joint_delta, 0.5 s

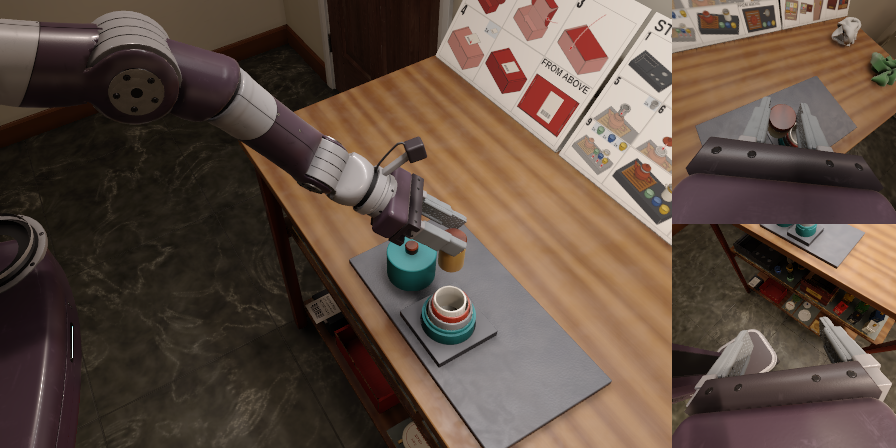R joints 57 12 43 127 70 46 -12, 265 -227 222, 41 60 -69, 88 -47 11, 94. L joints 9 30 67 49 -54 -29 -146, 642 186 180, 77 -29 -57, -34 -94 0, 38. Torso joints 828. Camera 419 -311 832, 7 65 -76, 98 -20 -8

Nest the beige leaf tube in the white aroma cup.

R501492507496495502506500 L450477516532550489452494 T499
